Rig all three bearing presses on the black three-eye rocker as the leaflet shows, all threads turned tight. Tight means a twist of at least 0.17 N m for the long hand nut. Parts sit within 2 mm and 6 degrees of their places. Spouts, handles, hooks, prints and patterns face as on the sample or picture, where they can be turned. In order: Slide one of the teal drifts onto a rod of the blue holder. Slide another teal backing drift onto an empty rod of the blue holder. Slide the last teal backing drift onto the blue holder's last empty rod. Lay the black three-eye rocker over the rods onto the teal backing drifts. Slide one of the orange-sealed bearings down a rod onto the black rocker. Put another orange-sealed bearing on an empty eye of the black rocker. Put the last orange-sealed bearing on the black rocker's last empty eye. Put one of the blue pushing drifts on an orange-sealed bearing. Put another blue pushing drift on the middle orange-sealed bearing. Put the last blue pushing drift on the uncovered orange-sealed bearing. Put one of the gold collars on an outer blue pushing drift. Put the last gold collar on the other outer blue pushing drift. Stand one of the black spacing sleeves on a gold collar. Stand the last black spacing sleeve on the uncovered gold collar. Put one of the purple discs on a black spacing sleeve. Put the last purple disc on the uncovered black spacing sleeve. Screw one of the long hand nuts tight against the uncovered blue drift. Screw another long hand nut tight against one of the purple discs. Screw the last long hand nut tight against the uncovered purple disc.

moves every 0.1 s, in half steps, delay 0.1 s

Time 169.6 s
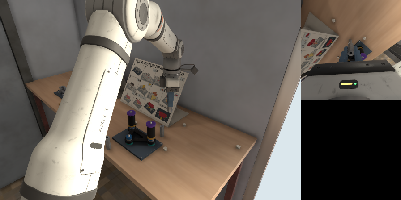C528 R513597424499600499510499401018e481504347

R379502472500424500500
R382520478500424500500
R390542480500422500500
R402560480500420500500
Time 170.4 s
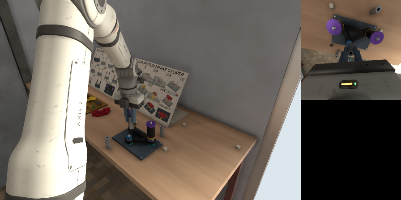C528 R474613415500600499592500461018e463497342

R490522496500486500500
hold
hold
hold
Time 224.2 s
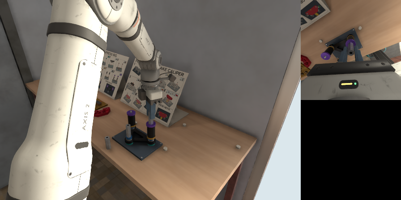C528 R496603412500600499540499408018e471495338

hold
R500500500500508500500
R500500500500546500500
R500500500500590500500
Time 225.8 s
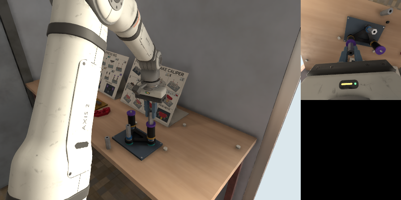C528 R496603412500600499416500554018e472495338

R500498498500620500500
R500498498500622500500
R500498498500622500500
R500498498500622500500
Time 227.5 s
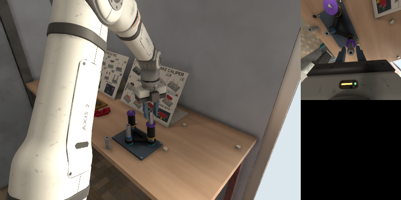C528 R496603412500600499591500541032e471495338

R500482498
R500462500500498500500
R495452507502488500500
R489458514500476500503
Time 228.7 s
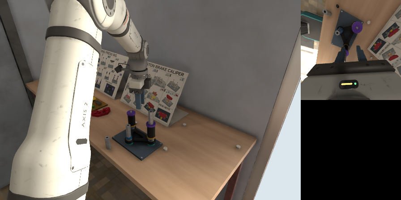C528 R484598424500600499518501598035e467498343

R462520510500416500500
R461522504500418500500
R460522499500418500500
R458520495500416502500
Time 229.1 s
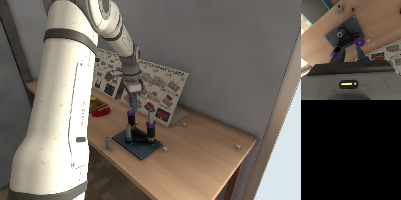C528 R476603426500600499460501592035e464500346

R459518491500416502500
R460518487500416500500
R459518481500418500500
R455518476502418500500
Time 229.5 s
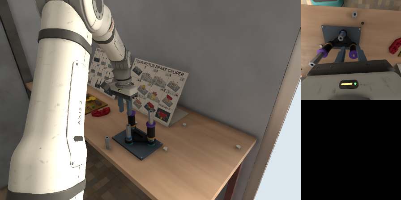C528 R468607424500600499415501553035e461499346

R456518470500418500500
R455518466500416500500
R454518460500416500500
R455522456500418500500
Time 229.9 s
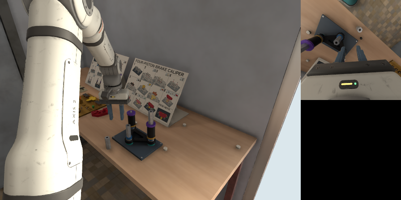C528 R459611418500600500400500497035e457498344

R459536455500424500500
R462546459500434500500
R474550471500456500500
R488542486500478500500
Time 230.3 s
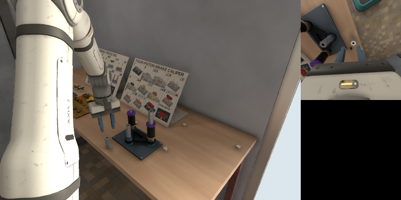C528 R450618410500600500414500449035e453496342

R497526495
hold
hold
hold
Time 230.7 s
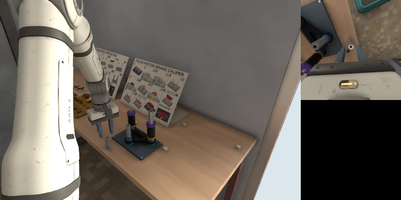C528 R450623408500600500417500444035e452498344

R502512500
R502526500
R500538498500502502500
R500540500
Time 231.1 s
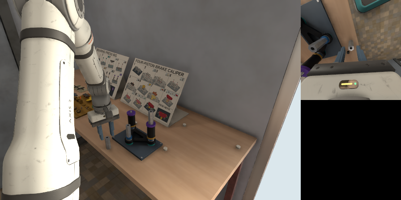C528 R450626409500600500417500444035e452499346

R500534498500502500500
R500524500500502498465
R500512500
R500504500500500500500
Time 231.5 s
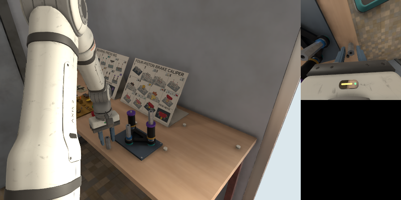C528 R450633408500600499416500446035e452502350

hold
hold
hold
R500496500
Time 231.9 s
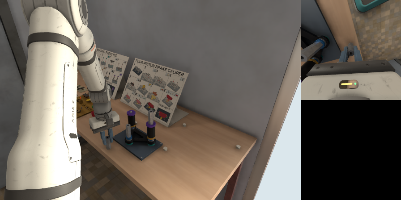C528 R450633408500600499416500446018e452502350

R500482500
R500460500
R502428502500496500500
R504404503500490500500
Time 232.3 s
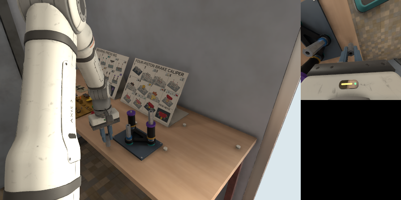C528 R450628408500600500416500445018e452501348

R509390508500478500500
R514390514500464500500
R520408524498444500500
R526434529498430500500
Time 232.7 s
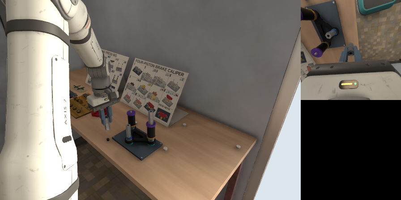C528 R452606411500600500428500430018e454493337

R529460531500422500500
R531478532500420500500
R531488532500420500500
R529492533500420500500
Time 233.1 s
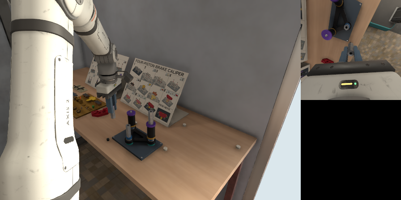C528 R458598417500600499475499403018e456493336

R529494533502418500500
R529496531502418500500
R529496531502420500500
R531498532500420498500
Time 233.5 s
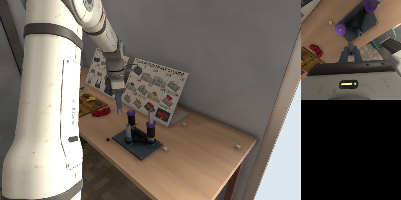C528 R464597423499600499532499405018e458496341

R529498531500420498500
R529498531500420500500
R529500531502422500500
R528504529502426500500
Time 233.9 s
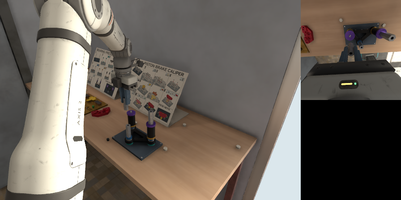C528 R470597430500600499578499437018e461499346

R521510522500444500500
R512514514500464500500
R505510507500482500500
hold
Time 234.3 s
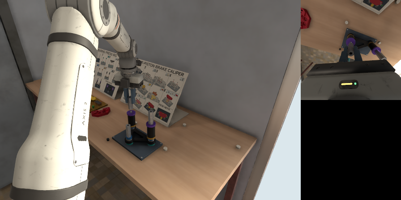C528 R474599434500600499595500468018e463502350

hold
R500510500
R498520500
R498524500
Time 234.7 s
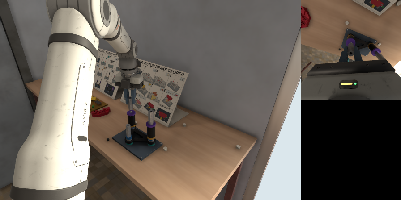C528 R474600434500600499595500469018e463503351

R500516500
R500508498
hold
hold
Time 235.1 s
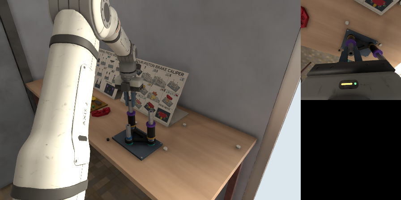C528 R473603434500600499595500469018e463504352

R500504498500546500500
R502504498500592500500
R502504498500618500500
R502504498500620500500
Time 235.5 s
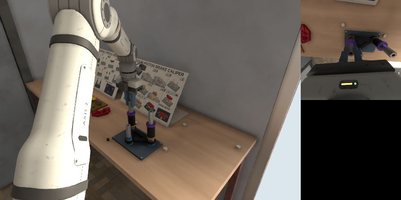C528 R473603434500600499576500434018e463504352

R502504498500620500500
R502504500500622500500
R502504500500622500500
R502504498500620500500
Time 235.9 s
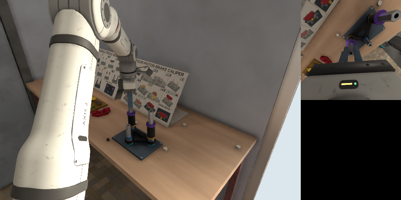C528 R474603434500600499501499400018e463504352

R502504498500620500500
R502504498500622500500
R502504498500622500500
R502504498500620500500
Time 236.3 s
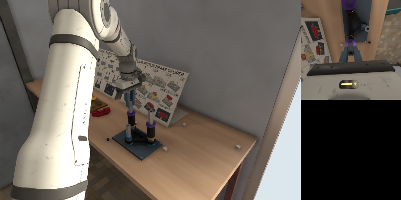C528 R473603434500600500426500433018e463504352

R502504498500620500500
R502504498500622500500
R502504498500622500500
R502504498500620500500
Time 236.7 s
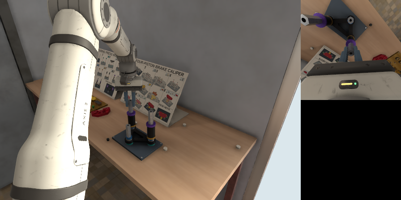C528 R473603434500600500401500510018e463504352

R502502498500620500500
R502502498500622500500
R502502498500622500500
R502502498500620500500
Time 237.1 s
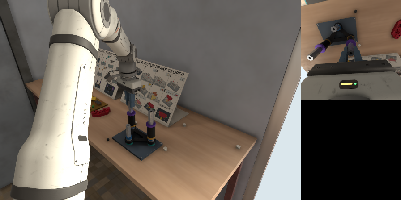C528 R473603434500600499441501581018e463504352

R502502498500620500500
R502502498500622500500
R502502498500622500500
R502502498500620500500
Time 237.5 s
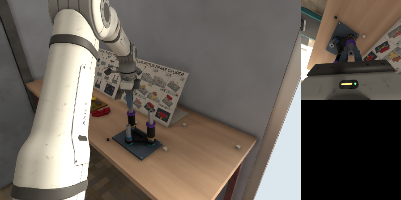C528 R473603434500600499521501598018e463504352

R502502498500620500500
R502502498500622500500
R502502498500622500500
R500502498500614500500
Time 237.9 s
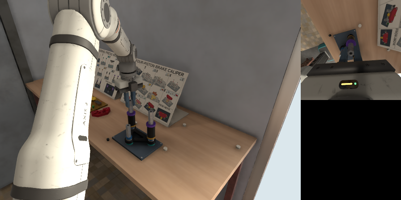C528 R473603434500600499587500549018e463504352

R500502498500574500500
hold
R500502498500506500500
hold
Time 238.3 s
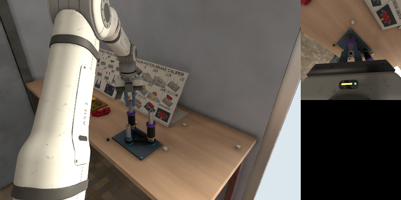C528 R473603434500600499600500509018e463504352

R500502498500502500510
R500502498500500500509
hold
hold
R500498500500494500500
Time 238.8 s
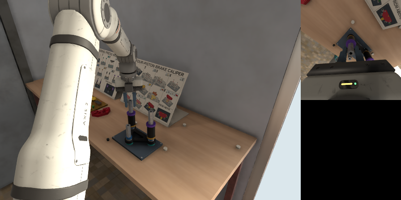C528 R473603434500600499600500509026e463504352

R500498500500452500500
R500500500502408500500
R500500500502382500500
R500500498500378500500
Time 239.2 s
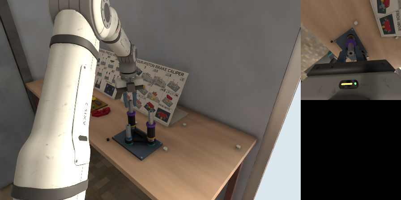C528 R473603434500600499592500539027e463504352

R500500498500376500500
R500500500500376500500
R500498500500376500500
R500498500500376500500
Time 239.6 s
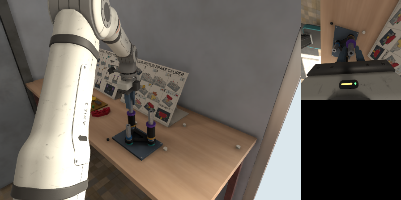C528 R474603434500600500530500596027e463504352

R500500500500376500500
R502500498500376500500
R502500498500376500500
R500500500500376500500
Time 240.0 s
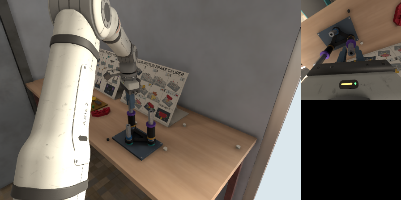C528 R474603434500600499446500584027e463504352

R500500502500376500500
R500500500500376500500
R500498500500378500500
R500498500502378500500
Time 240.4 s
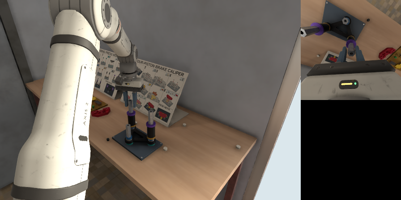C528 R474603434500600499401500512027e463504352

R500500502502376500500
R500500500500376500500
R500500500500376498500
R498500500500376498500
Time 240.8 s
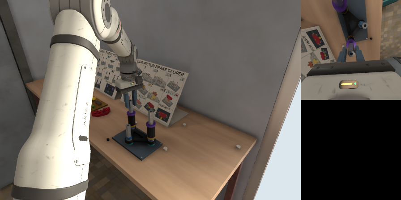C528 R474603434499600499420499440027e463504352

R498500500500376500500
R500500500500376500500
R500500500500376500500
R500498500500384500488
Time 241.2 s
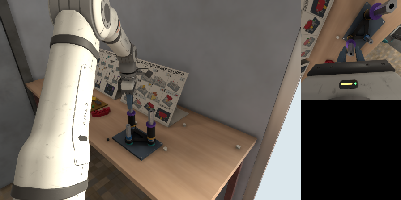C528 R474603434500600499494499400027e463504352

R500498500500426500500
R500500500500470500500
hold
R500500498500508500500
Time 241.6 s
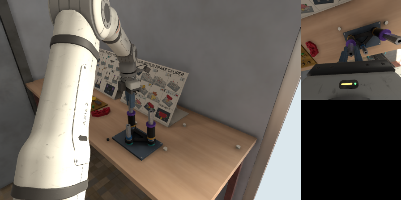C528 R474603434500600499557499418018e463504352

R500500498500548500500
R500500498500594500500
R500500498500618500500
R500500500500624500500
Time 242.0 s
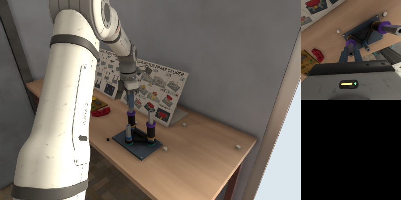C528 R474603434500600499528499404018e463504352

R500500500500624500500
R500500500500624500500
R502500500500624500500
R502500500500624500500
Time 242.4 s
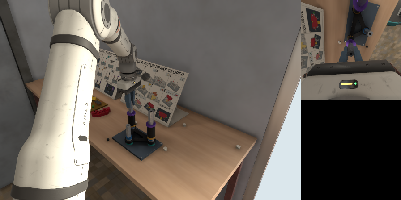C528 R474603434500600499445499417018e463504352

R502500500500624500500
R502500500500624500500
R502500500500624500500
R502500500500622500500
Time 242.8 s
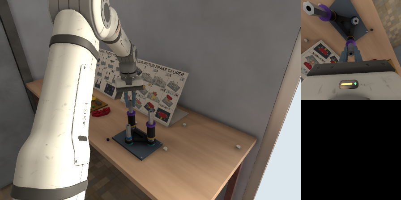C528 R473603434500600499401500489018e463504352

R504500501500622500500
R504500501500624500500
R504500499500624500500
R504498499500624500500
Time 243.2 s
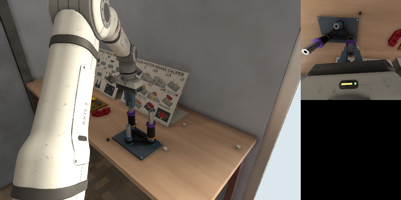C528 R473603434500600499427500569018e463504352

R504498499500624500500
R504498499500624500500
R504498499500624500500
R502498498500624500500
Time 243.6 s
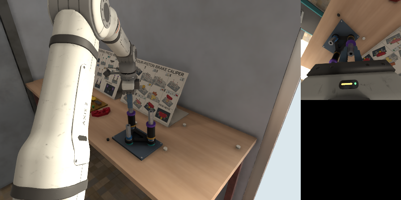C528 R473603434500600499495501600018e463504352

R503498496500624500500
R503498496500624500500
R503498496500624500500
R503498496500616500500
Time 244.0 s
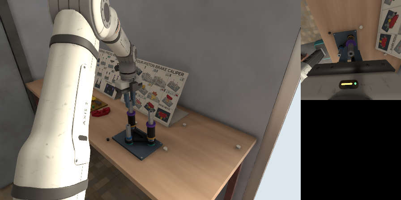C528 R473604434500600499580500559018e463504352

R503498496500576500500
hold
R501498496500506500500
hold
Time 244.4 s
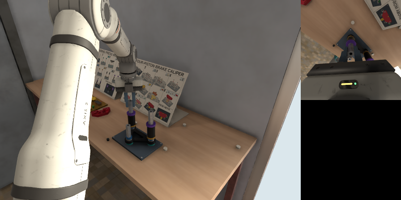C528 R473604434500600499600500509018e463504352

hold
R501498496500498500510
R501498496500498500508
hold
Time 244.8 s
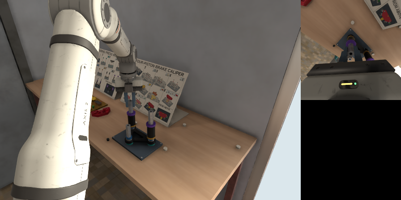C528 R473604434500600499600500507022e463504352

hold
R500500500500492500500
R500500500500452500500
R500500500500406500500
